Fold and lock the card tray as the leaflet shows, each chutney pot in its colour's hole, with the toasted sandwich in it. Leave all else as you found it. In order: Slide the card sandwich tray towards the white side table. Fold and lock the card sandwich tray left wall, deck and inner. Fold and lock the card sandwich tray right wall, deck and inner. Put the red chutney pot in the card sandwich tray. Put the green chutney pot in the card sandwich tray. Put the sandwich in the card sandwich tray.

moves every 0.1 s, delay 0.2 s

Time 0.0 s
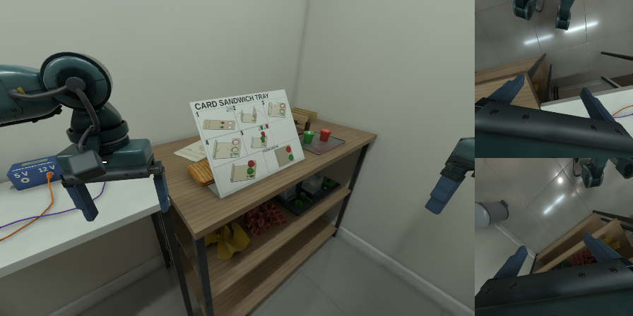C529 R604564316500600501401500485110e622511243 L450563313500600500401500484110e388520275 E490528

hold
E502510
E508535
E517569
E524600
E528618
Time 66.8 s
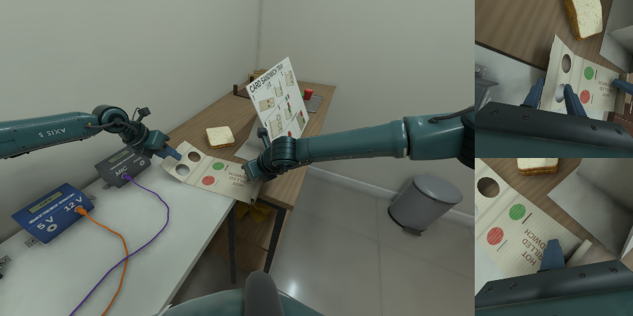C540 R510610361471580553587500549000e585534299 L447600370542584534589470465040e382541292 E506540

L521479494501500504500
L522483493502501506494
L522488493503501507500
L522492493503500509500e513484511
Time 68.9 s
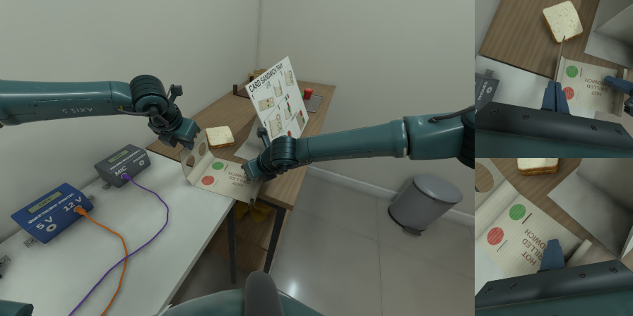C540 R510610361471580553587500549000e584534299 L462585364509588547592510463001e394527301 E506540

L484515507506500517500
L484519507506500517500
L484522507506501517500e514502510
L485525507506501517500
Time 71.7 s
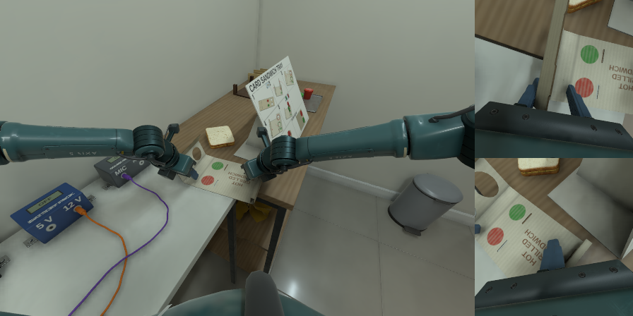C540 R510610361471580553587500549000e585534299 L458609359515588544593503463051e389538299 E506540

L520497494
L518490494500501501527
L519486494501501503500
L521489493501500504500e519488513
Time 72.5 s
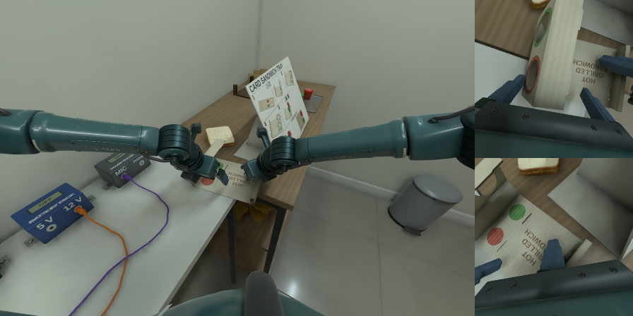C540 R510610361471580553587500549000e584534299 L477604351515588544593502463110e400535307 E506540

L506512499498500497500
L501517501502500506486
L498513502502500507500
L496506502500500502491
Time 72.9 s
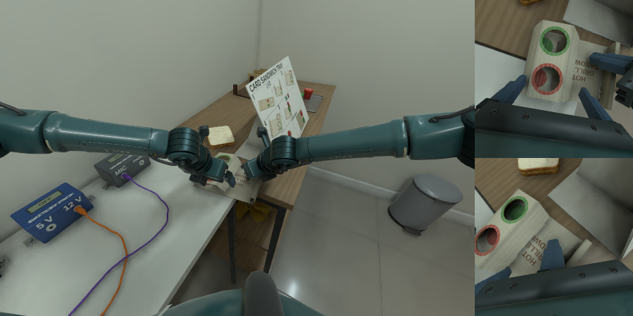C540 R510610361471580553587500549000e585534299 L482606349518588544593500463103e403536309 E506540

L494502503
L493503503499500500493
L492503504
L491504504500500501493
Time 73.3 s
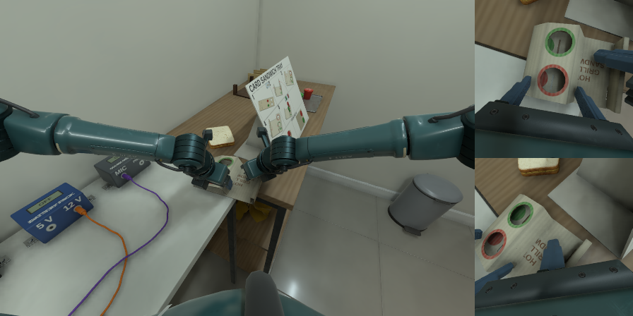C540 R510610361471580553587500549000e584534299 L482608350513588546593505463086e405537310 E506540

L490504505
L489505505499499502492
L489505505
L488507506499499503493
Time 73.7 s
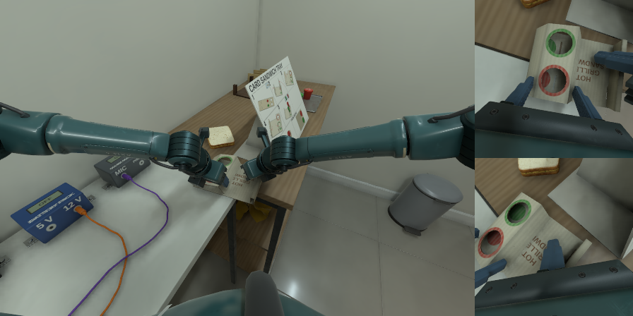C540 R510610362470580553587500549000e584534299 L480606350515588546592504462077e402537309 E506540

L488506506499499502500
L488506506
L489509506501499505500
L490513505503499509496
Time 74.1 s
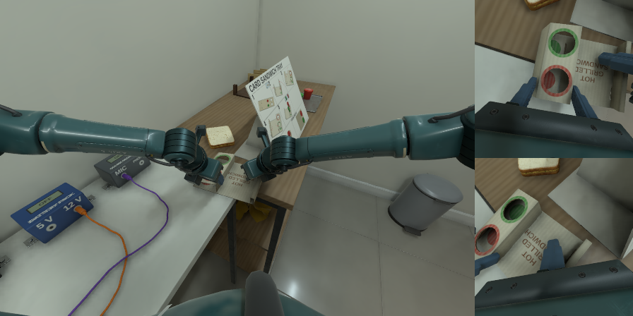C540 R510610362470580553587500549000e584534299 L478605351514588546592505462066e401536308 E506540

L494513504501500506500
L497511503498500498500e498502499
L498508502497500494500
L499507502496500493500
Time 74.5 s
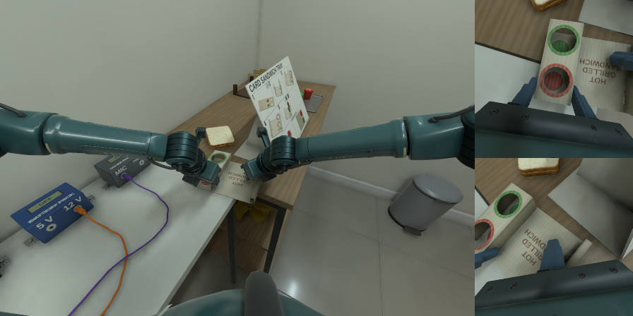C540 R510610361471580553587500549000e584534299 L474607353507587548592514463064e402536308 E506540

L498507502497500494500
L497506502498500496500
L495507503498500497500
L494507503
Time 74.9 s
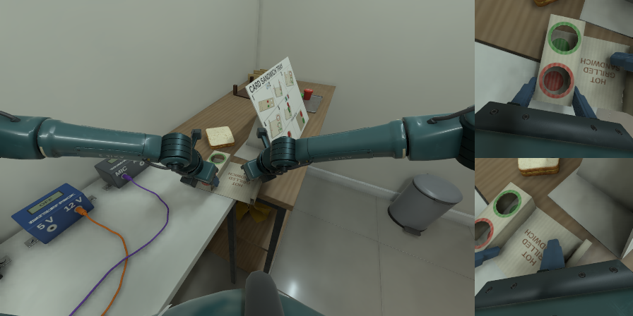C540 R510611361471580553587500549000e584534299 L474609353514588546593505463064e399538307 E506540

L495506503498500498500
L497506502
hold
L500505501
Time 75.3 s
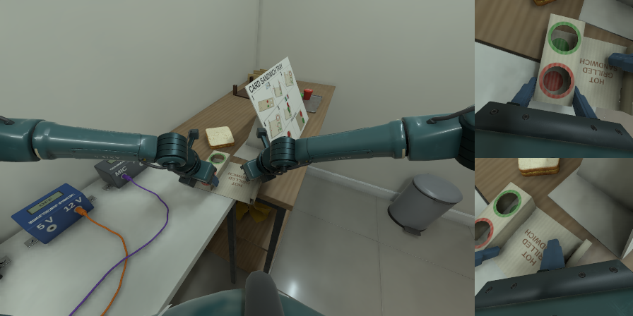C540 R509611361470580553587500549000e584534299 L474609353517588544593501462065e397538306 E506540

hold
L499504501
L500501501500500500500
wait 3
R500509500498499499500 L500502501499500500513
R500504500
R501496500498499499500 L500494501
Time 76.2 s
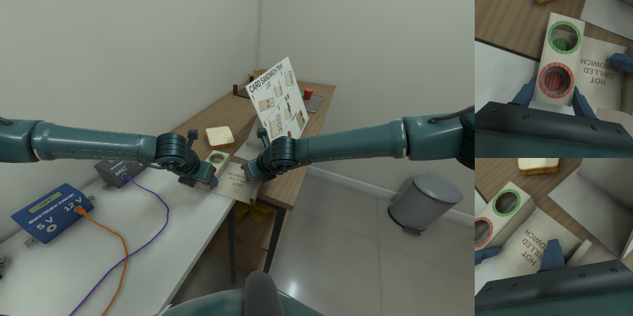C540 R510611361471580553587500549000e584534299 L473610353517588544593501463064e397539305 E506540

R501486498 L500483501
R502473496 L500472500
R506468492500500500540 L502467498500500500497
R518469484500500500540e521476485 L512463489
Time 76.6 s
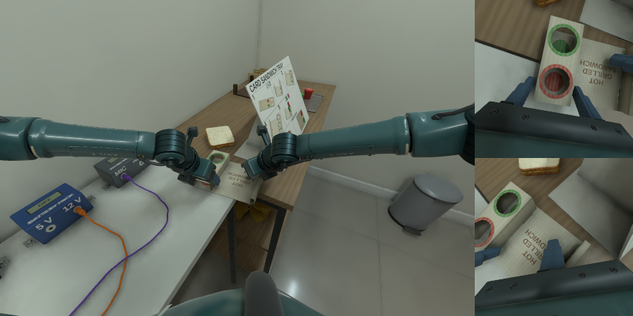C540 R510608360471581551587500550000e585532298 L473607352517588543593500463077e397537304 E506540

R531474476500501500540 L524461479500501500500e513478505
R542477473499503500540 L537468468499503501500e522478511
R548479476498507499540 L544478462499505501500e529483515
R555483484496513499540 L547486459499507500500e535486516
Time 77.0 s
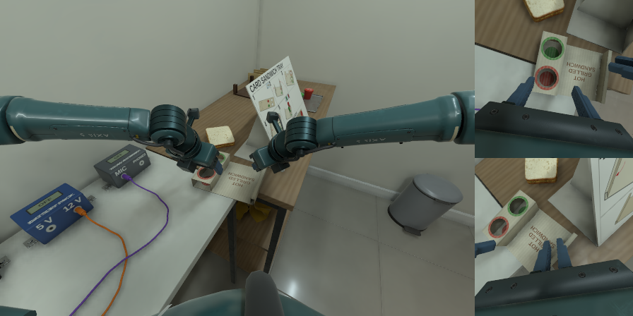C540 R517596354471581551587500549017e594523292 L479592348518588543593500462074e398530304 E506540

R560487492494519498539 L547487457499507500500e540484515
R562489496493522498500 L548488457499507501500
R562489497493523498500 L548488457498507501500
R560490497493522498500 L546489459498507500500
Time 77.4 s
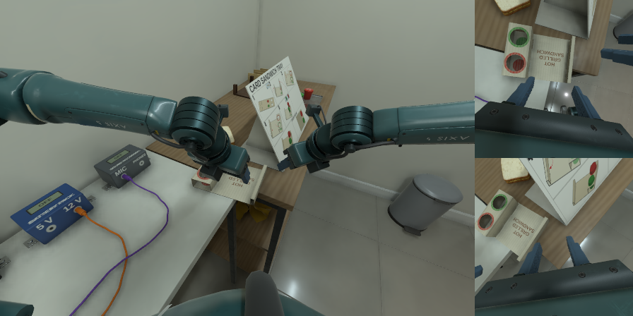C540 R539588346480584551594501534053e608518278 L497584331521589541589500454074e412523310 E506540

R556490497494520498500e515497478 L543489462499507500500
R546492497495517498500e511496482 L536491468499506500500
R535494498496513498500 L527493476499504500500
R519497499498507499500 L514497487
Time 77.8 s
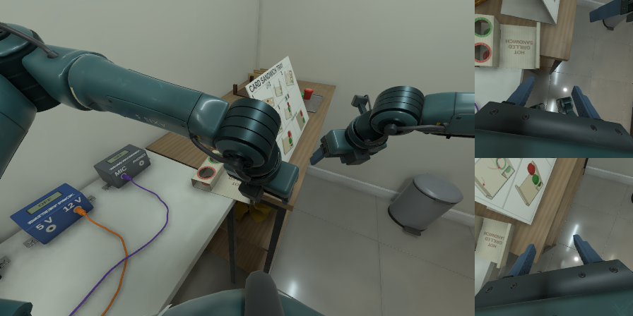C540 R563583344497588547600501504074e616517267 L516579314524590537584500446074e432518314 E506540

hold
R500500500
hold
hold
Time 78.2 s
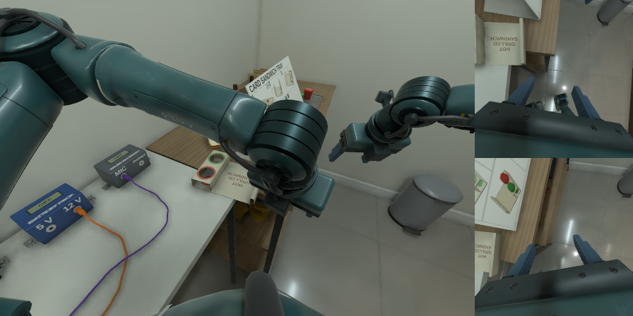C540 R573581344503590544600500492074e619517264 L523577307524590536582500443074e441516314 E506540

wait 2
B501499501
B501497502
L501500500 B502495503
B503493504
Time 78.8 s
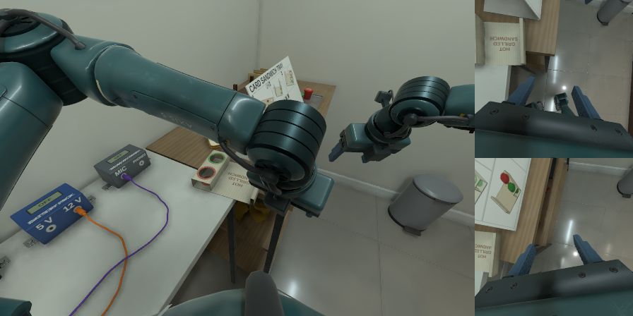C540 R572581344504590544600500492074e619517264 L523577307525590536582500443074e441516314 E506540

B504491505
B505489507
B505488508
B506487508
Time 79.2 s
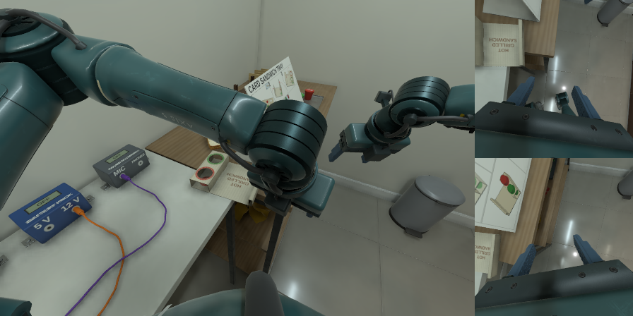C540 R572581344504590544600500492074e619517264 L524577307525590536582500443074e441516314 E506540

B507485509
B508483510
B508482512
B509480512
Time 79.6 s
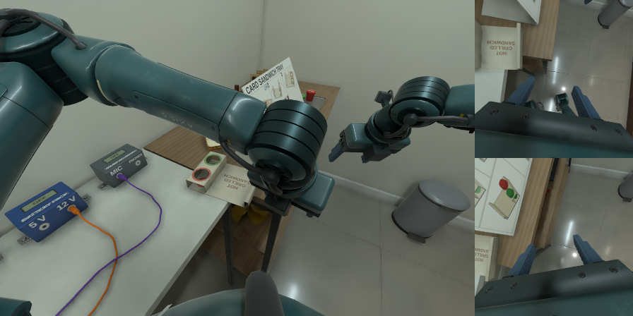C540 R573581344504590544600500492074e619517264 L524577307525590536582500443074e441516314 E506540

B510479513
B511477514
B511476516
B511474516
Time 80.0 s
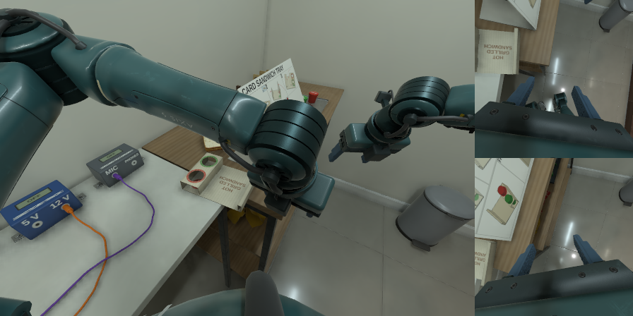C540 R573581344504590544600500492074e619517264 L524577307525590536582500443074e441516314 E506540

B512473517
B513471518
B514470519
B514469519
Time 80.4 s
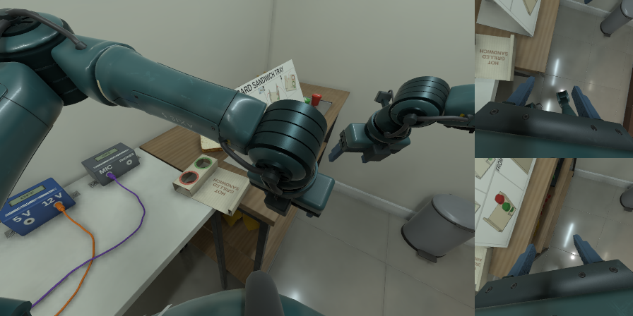C540 R572581344504590544600500492074e619517264 L524577307525590536582500443074e441516314 E506540

B515468519
B515467520
B516466522
B516465523
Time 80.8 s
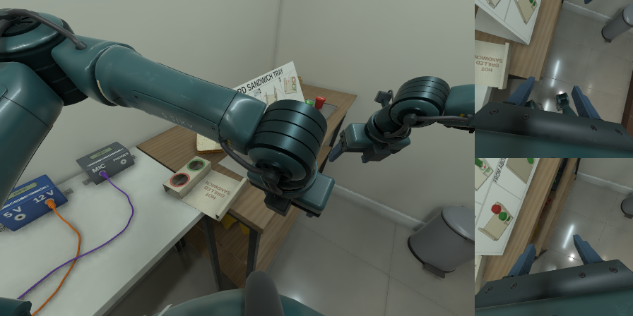C540 R572581344504590544600500492074e619517264 L524577307525590536582500443074e441516314 E506540

B517464523
B517463523
B518462523
B518461523
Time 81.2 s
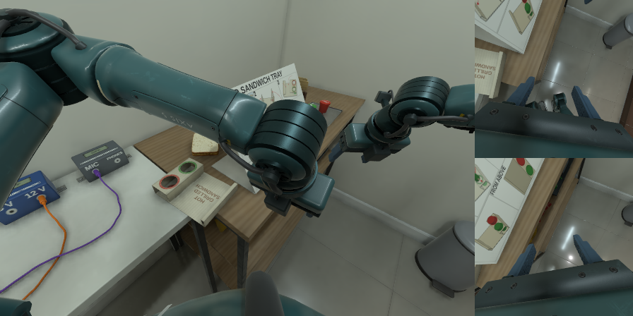C540 R572581344504590544600500492074e619517264 L524577307525590536582500443074e441516314 E506540

B518460524
B518460525
B519460526
B520459526
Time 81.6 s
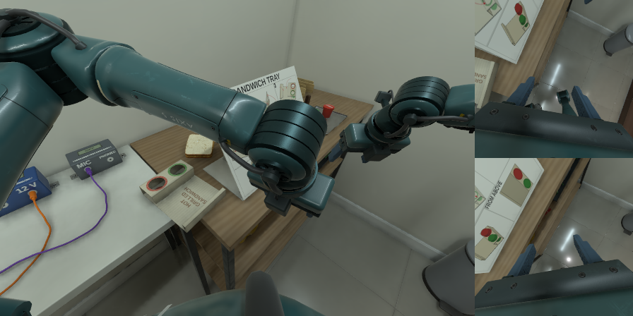C540 R572581344504590544600500492074e620517266 L524577307525590536582500443074e442516314 E506540

B520459526
B519458526
B519458526
B520458526
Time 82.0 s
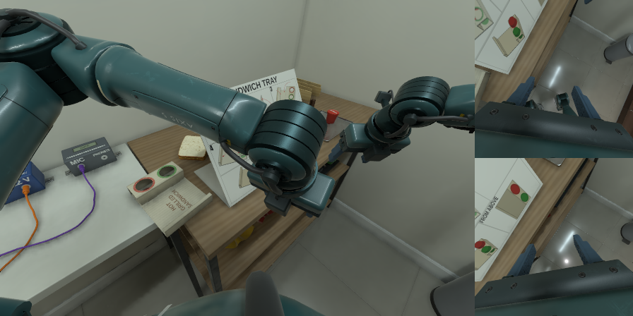C540 R572582344504590544600500492074e618517264 L523577307525590536582500443074e441516314 E506540

B520458526
B520457527
B520457527
B520458526
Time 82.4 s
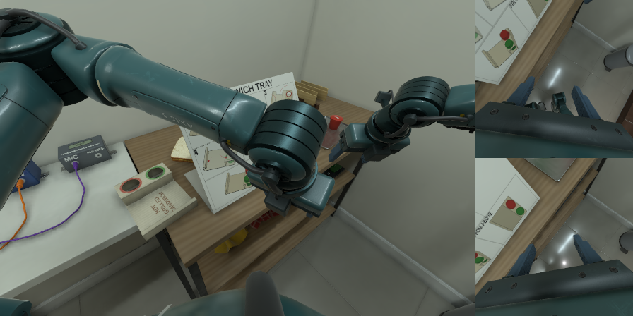C540 R572582344504590544600500492074e620517266 L523577307525590536582500443074e442516314 E506540

B519458526
B519458526
B520458526
B520459526
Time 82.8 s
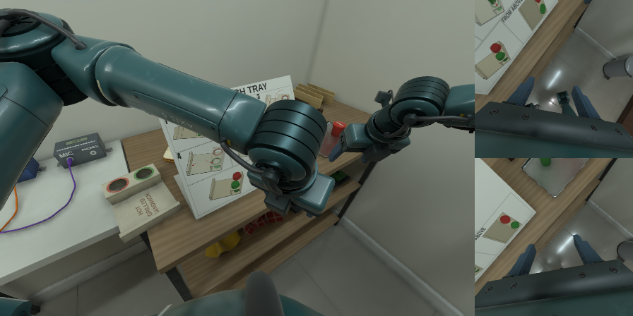C540 R572582344504590544600500492074e618517264 L524577307525590536582500443074e441516314 E506540

B519459526
B519459525
B519460525
B518461525
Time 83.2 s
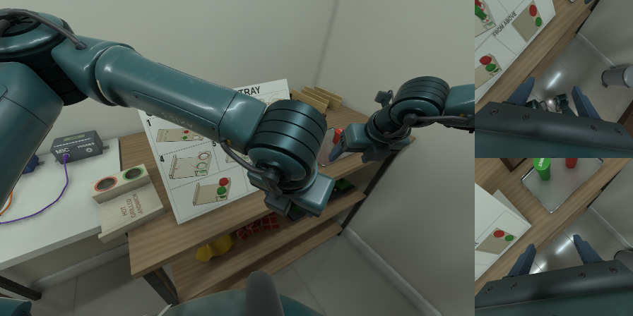C540 R572582344504590544600500492074e618517264 L523577307525590536582500443074e441516314 E506540

B517462524
B517462523
B517463523
B517464523
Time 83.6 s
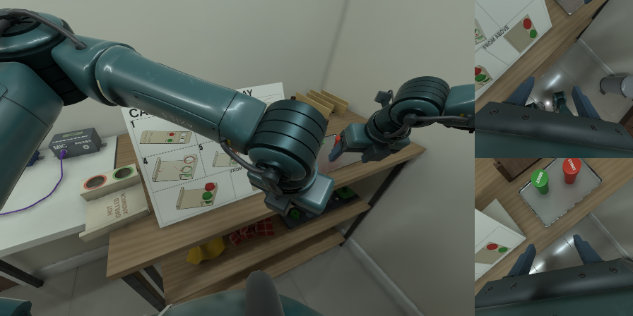C540 R572582344504590544600500492074e620517265 L523577307525590536582500443074e442516314 E506540

B517465522
B516466521
B515466521
B515467520
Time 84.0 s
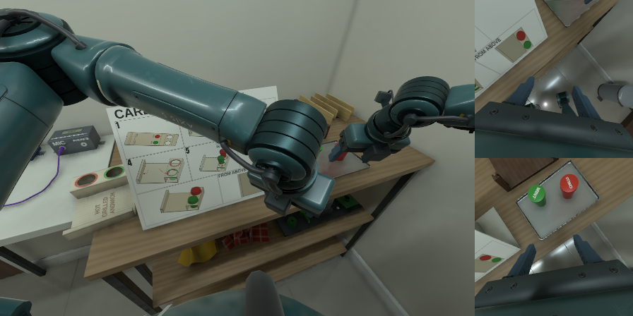C540 R572582344504590544600500492074e618517264 L523577307525590536582500443074e441516314 E506540

B514469519
B514471518
B513472518
B512473517
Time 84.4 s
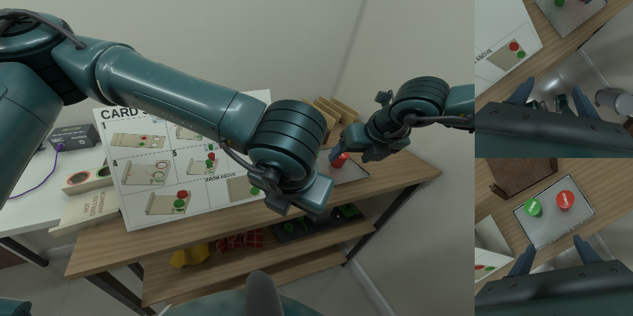C540 R572582344504590544600500492074e618517264 L523577307525590536582500443074e441516314 E506540

B512474516
B511475515
B510477514
B509479513
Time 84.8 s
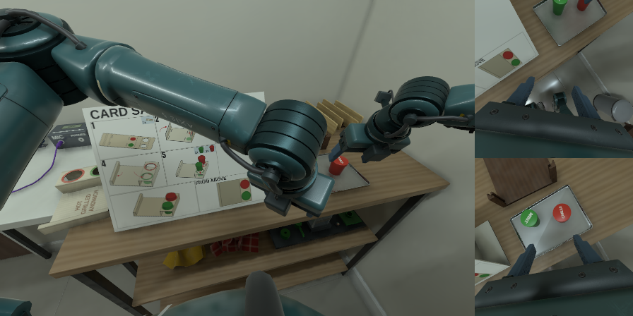C540 R572582344504590544600500492074e618517264 L523577307525590536582500443074e441516314 E506540

B509480513
B509482512
B508483510
B507485509
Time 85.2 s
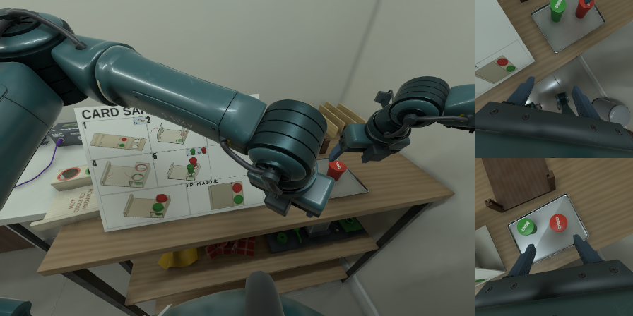C540 R572581344504590544600500492074e619517265 L523577307525590536582500443074e442516314 E506540

B506486509
B505488508
B504490506
B504492505
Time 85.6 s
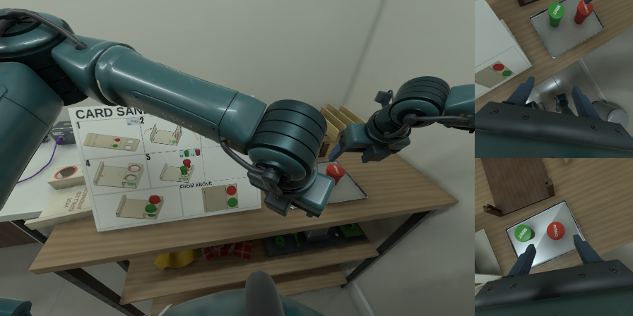C540 R572582344504590544600500492074e618517264 L523577307525590536582500443074e441516314 E506540

B503493504
B502495503
B501497502
hold
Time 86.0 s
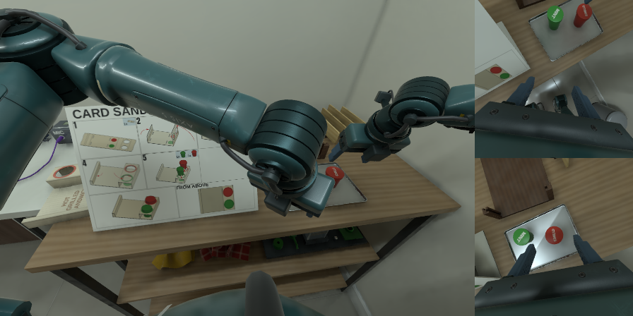C540 R572582344504590544600500492074e618517264 L524577307525590536582500443074e441516314 E506540

hold
hold
R500509503
R500520507
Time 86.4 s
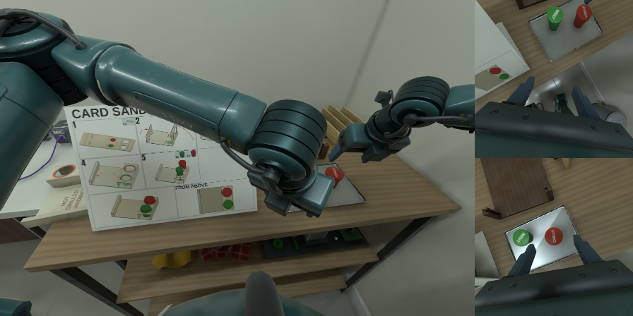C540 R572582344504590544600500492074e619517264 L524577307525590536582500443074e441516314 E506540

R499529510
R499531510
R500528508
R500523507
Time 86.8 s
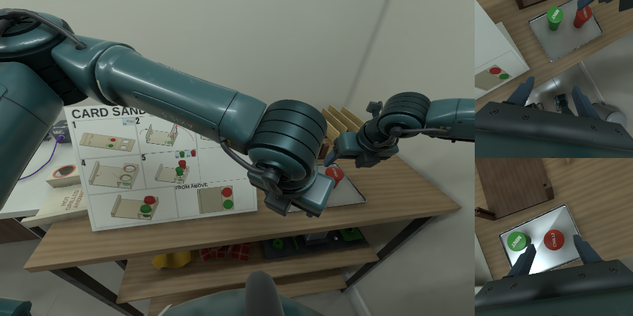C540 R572590347504590544600500492074e617520267 L523577307525590536582500443074e441516314 E506540

R500516505e499511506
R500511503e501511503
R500505501e502507500
R500502500
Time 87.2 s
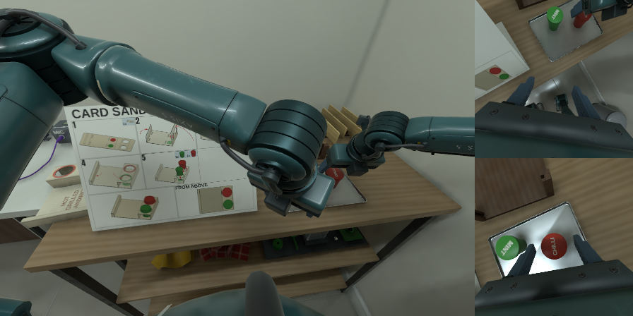C540 R572599349504590544600500492074e616524271 L524577307525590536582500443074e441516314 E506540

hold
R500500500500500500473
hold
hold
hold
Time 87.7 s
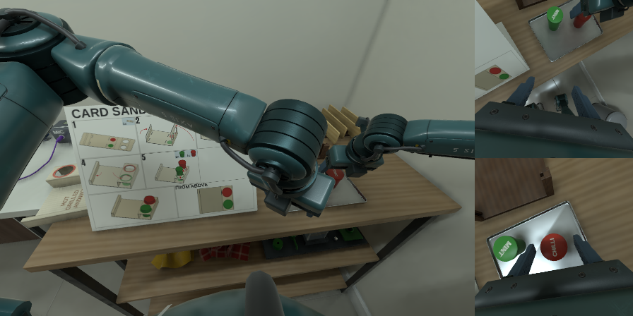C540 R572600350504590544600500492073e616526272 L524577307525590536582500443074e441516314 E506540

hold
hold
hold
R500500500500500500496
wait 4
R500495500
R500488499 L501500502
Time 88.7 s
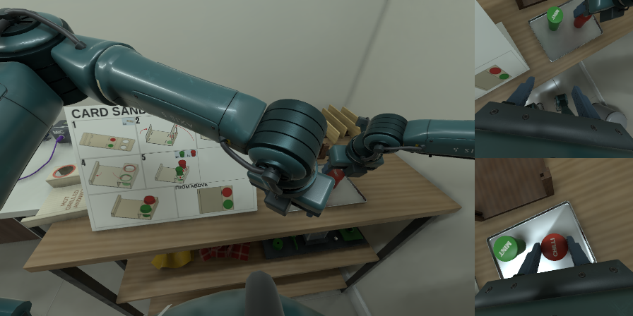C540 R572600350504590544600500492050e616526272 L523577307525590536582500443074e441516314 E506540

R501480498 L507501513
R504474496500499500500 L514502526500501500500
R510473490500498500500 L521503540500502500500
R516476483500498500500 L526504550
